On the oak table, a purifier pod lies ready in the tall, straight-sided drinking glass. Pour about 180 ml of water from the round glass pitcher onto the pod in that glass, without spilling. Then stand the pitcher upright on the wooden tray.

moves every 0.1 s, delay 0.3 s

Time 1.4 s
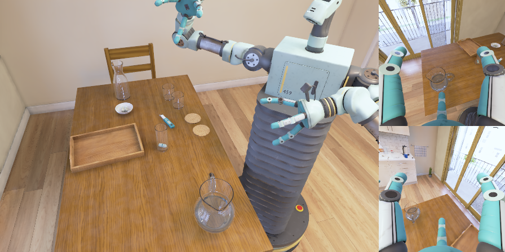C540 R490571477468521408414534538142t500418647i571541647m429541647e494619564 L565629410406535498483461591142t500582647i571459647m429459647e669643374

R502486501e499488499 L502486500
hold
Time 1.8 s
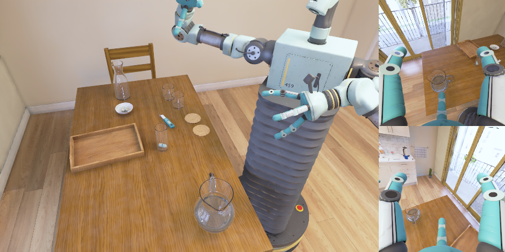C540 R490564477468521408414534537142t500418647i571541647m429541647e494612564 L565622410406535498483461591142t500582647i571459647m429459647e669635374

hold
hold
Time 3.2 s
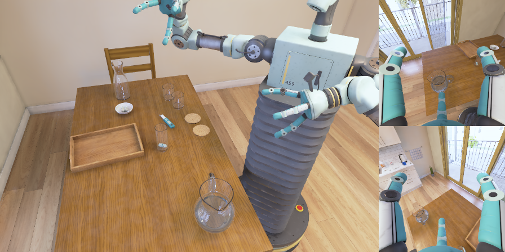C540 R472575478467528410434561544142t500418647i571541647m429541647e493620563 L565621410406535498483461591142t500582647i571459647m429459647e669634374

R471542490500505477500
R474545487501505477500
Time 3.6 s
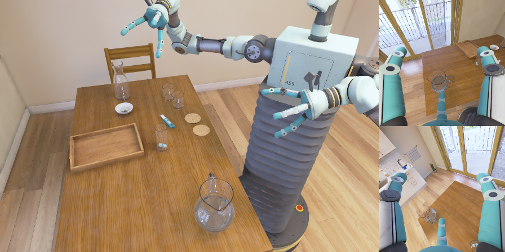C540 R460589476470536412455576547142t500418647i571541647m429541647e493627562 L565621410406535498483461591142t500582647i571459647m429459647e669634374

R484549479503504477500
R488551476504503477500
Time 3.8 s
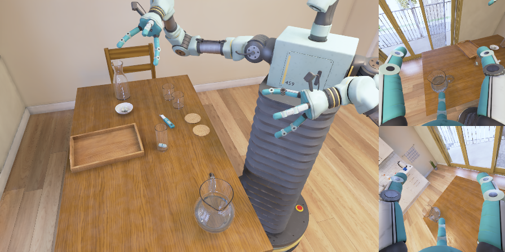C540 R455597473473540413468582548142t500418647i571541647m429541647e493629561 L565621410406535498483461591142t500582647i571459647m429459647e669634374

R491550474504502478500e496493494
R496544475504502480500
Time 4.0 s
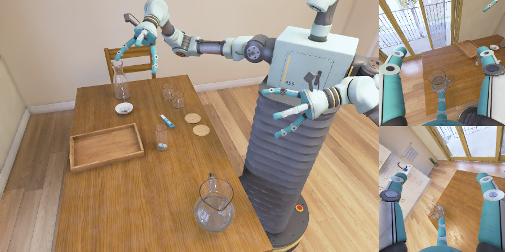C540 R452606470477545414480585549142t500418647i571541647m429541647e493630561 L565621410406535498483461591142t500582647i571459647m429459647e669634374

R499537477504502483500
R502533479504501485500e496473498
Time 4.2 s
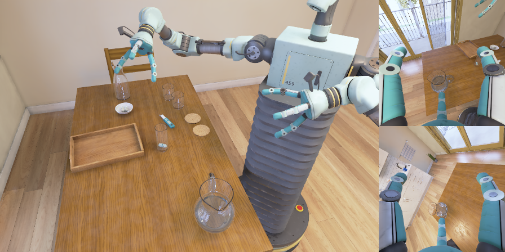C540 R450615466482550415493585552142t500418647i571541647m429541647e493630560 L565621410406535498483461591142t500582647i571459647m429459647e669634374

R503528483503501488500e496472498
R503523487503501490500e496484495
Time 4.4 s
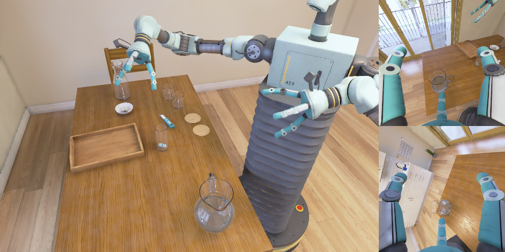C540 R449623461487554417503584554142t500418647i571541647m429541647e492628559 L565621410406535498483461591142t500582647i571459647m429459647e670634374

R504519489503501492500
R505518489503500493500
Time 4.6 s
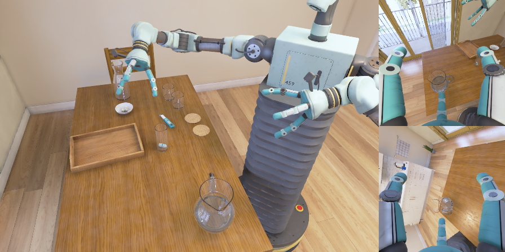C540 R449629457492557418511582556142t500418647i571541647m429541647e491625558 L565621410406535498483461591142t500582647i571459647m429459647e670634374

R506518488503500493500
R506519487503500492500
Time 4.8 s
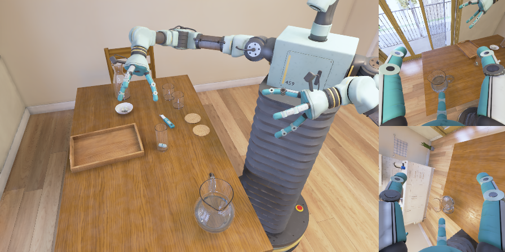C540 R449633455495558419516580557142t500418647i571541647m429541647e491621558 L565621410406535498483461591142t500582647i571459647m429459647e670634374

R509526479505500489500
R514536470507499485500
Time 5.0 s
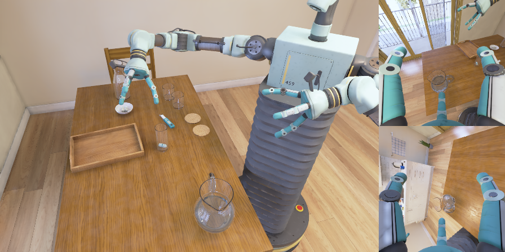C540 R450636453497560420520579558142t500418647i571541647m429541647e490622556 L565621410406535498483461591142t500582647i571459647m429459647e669634374

R521543461510499482500
R525546457512499481500
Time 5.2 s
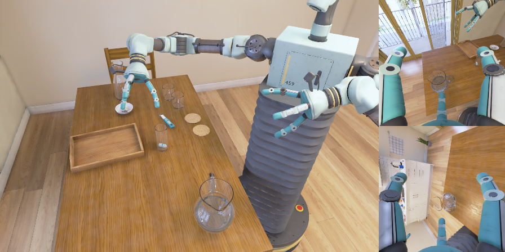C540 R450639450500562421524577560142t500418647i571541647m429541647e489626553 L565621410406535498483461591142t500582647i571459647m429459647e669634374

R529545456513498482500
R533543456514498483500
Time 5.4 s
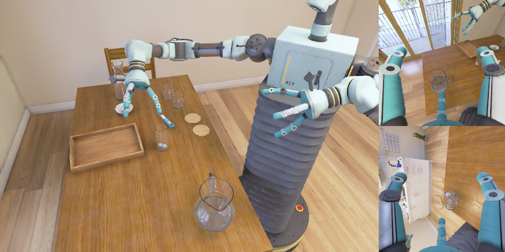C540 R453646445506565424530571563142t500418647i571541647m429541647e487630547 L565621410406535498483462591142t500582647i571459647m429459647e669634374

R537539457515498484500
R540537457516498485500
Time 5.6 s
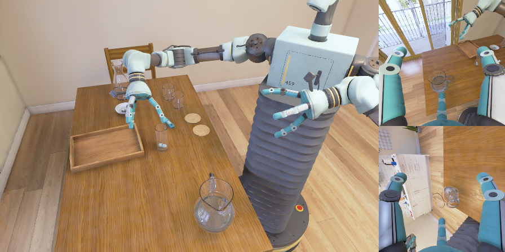C540 R457655438515569429538563568142t500418647i571541647m429541647e486635538 L565621410406535498483461591142t500582647i571459647m429459647e670634374

R543534458517498487500
R545533458517497488500
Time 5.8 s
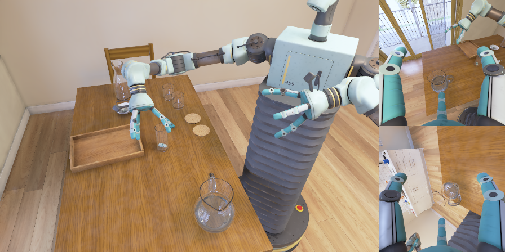C540 R462663430523572435542553574142t500418647i571541647m429541647e485639529 L565621410406535498483461591142t500582647i571459647m429459647e669634374

R548530460519497490500
R551528461520497491500
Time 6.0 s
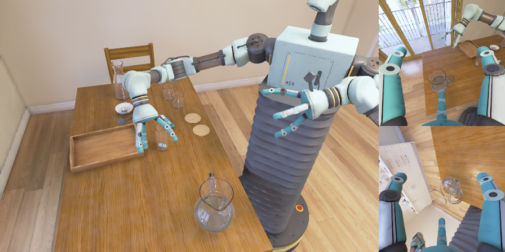C540 R469669423531576442546541579142t500418647i571541647m429541647e486641519 L565621410406535498483461591142t500582647i571459647m429459647e669634374

R553524463522497494500
R555521465522498496500e522498433
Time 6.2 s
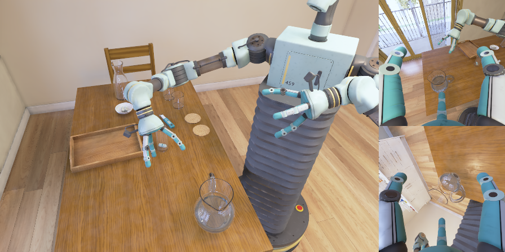C540 R477675416537579451547530583142t500418647i571541647m429541647e487642509 L565621410406535498483461591142t500582647i571459647m429459647e669634374

R554517468523498499500
R554515471523498501500 L502499501
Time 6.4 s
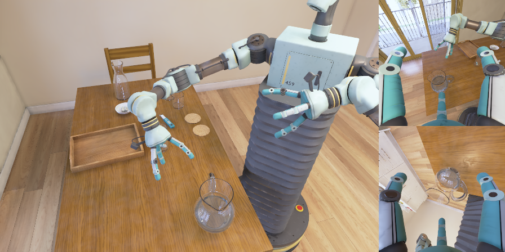C540 R485680410542582462547517587142t500418647i571541647m429541647e488642499 L565621410406535498483461591142t500582647i571459647m429459647e669633374

R550510475523499504500
R547507478523500506500
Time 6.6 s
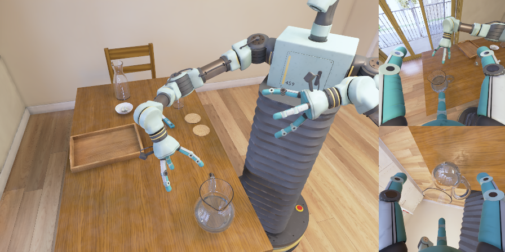C540 R494684404545585473545504589142t500418647i571541647m429541647e492642488 L565621410406535498483461591142t500582647i571459647m429459647e669633374

R542503482521501508500
R537501485519501510500
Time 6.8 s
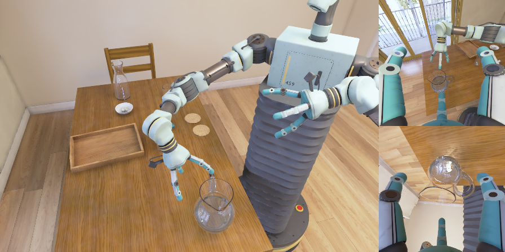C540 R503687399544589486544492589142t500418647i571541647m429541647e496641478 L565621410406535498483461591142t500582647i571459647m429459647e669633374

R528498490514501510500
R520497494510501508500
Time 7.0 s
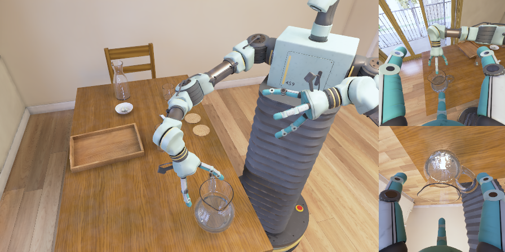C540 R511689396541591498545481587142t500418647i571541647m429541647e501638468 L565621410406535498483461591142t500582647i571459647m429459647e669633374

R511497498506501505500
hold
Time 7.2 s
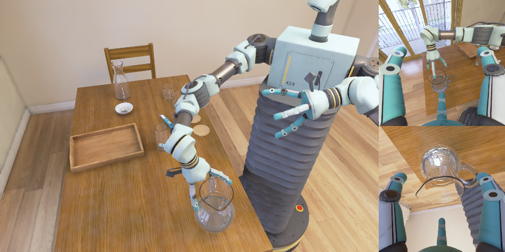C540 R517689393536593508547474585142t500418647i571541647m429541647e507635460 L566621410406535498483461591142t500582647i571459647m429459647e669633374

hold
hold
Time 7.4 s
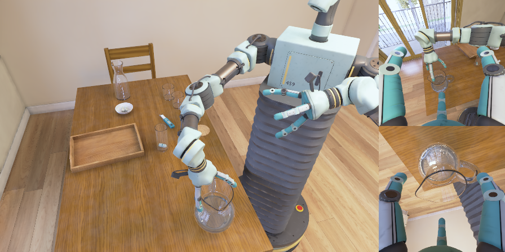C540 R520689392532594513549472583142t500418647i571541647m429541647e510633456 L566621410406535498483461591142t500582647i571459647m429459647e669633374

hold
hold
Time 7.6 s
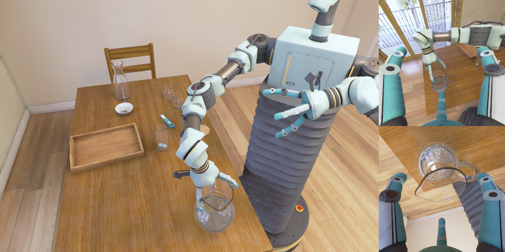C540 R520689392530594515549471582142t500418647i571541647m429541647e512632454 L566621410406535498483461591142t500582647i571459647m429459647e669633374

R502498502
R502498503
R502498503
hold
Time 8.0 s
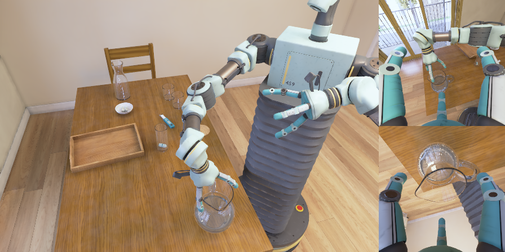C540 R520689392531594515549471582142t500418647i571541647m429541647e512632454 L566621410406535498483461591142t500582647i571459647m429459647e669633374

hold
R502500503
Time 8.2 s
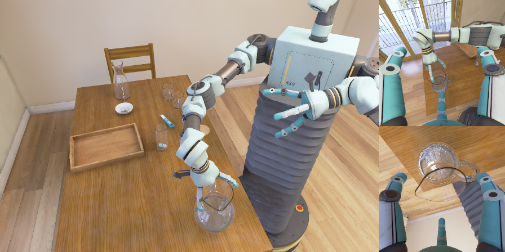C540 R521689392531594515549471582142t500418647i571541647m429541647e512632454 L566621410406535498483461591142t500582647i571459647m429459647e669633374

R503505504
R505513506
R507520508
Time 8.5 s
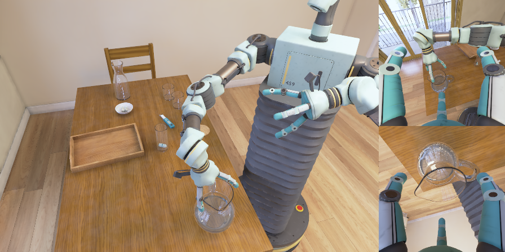C540 R521689392531594515549471582142t500418647i571541647m429541647e512632454 L566621410406535498483461591142t500582647i571459647m429459647e669633374

R509525510500499500500
R510527510
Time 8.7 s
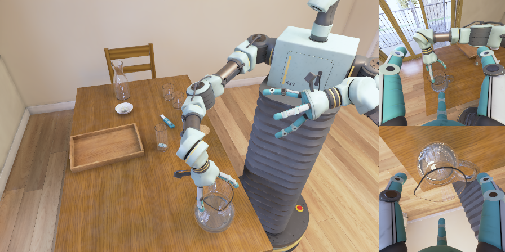C540 R521689392531594515549471582142t500418647i571541647m429541647e511633454 L566621410406535498483461591142t500582647i571459647m429459647e669633374

R509527509
R506525507
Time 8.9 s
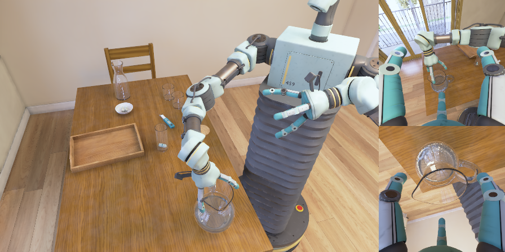C540 R522692393531594515549471582142t500418647i571541647m429541647e511635455 L566621410406535498483461591142t500582647i571459647m429459647e669633374

R503520504
R502512502
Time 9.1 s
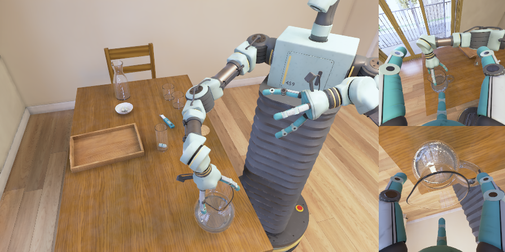C540 R523697395531594515549471582142t500418647i571541647m429541647e511639457 L566621410406535498483461591142t500582647i571459647m429459647e669633374

hold
R501501502
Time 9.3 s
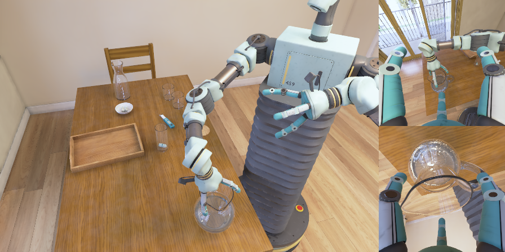C540 R525702396531594515548471582142t500418647i571541647m429541647e511642458 L566621410406535498483461591142t500582647i571459647m429459647e669633374

hold
hold
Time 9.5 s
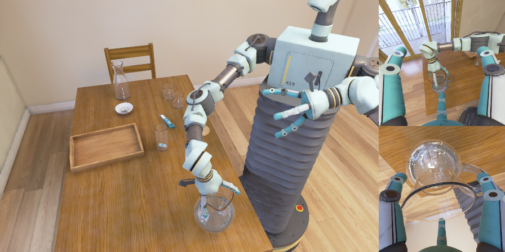C540 R525705396531594515548471583142t500418647i571541647m429541647e512643458 L566621410406535498483461591142t500582647i571459647m429459647e669633374

hold
hold
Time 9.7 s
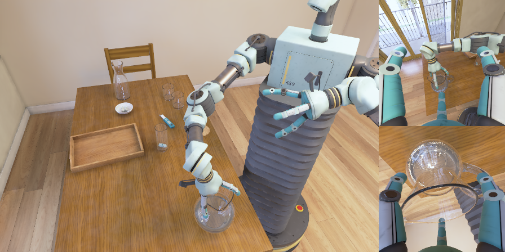C540 R525705396531594515548471583142t500418647i571541647m429541647e512644458 L566621410406535498483461591142t500582647i571459647m429459647e669633374

hold
R500498501
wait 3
